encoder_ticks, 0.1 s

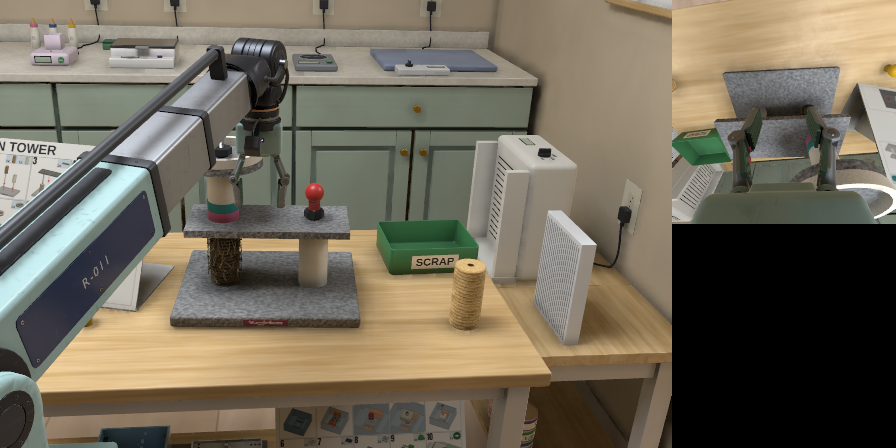R joints 24 103 118 119 0 -103 -20, 669 -277 966, 0 0 -100, 7 100 0, 58. Torso joints 543. Base. Camera -460 -279 1405, 91 -10 -39, -10 -99 3
2323,3223,118,119,2050,872,1818,58,543,0,0,2048

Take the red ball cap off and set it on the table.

2347,3221,148,149,2046,875,1793,58,543,0,0,2048
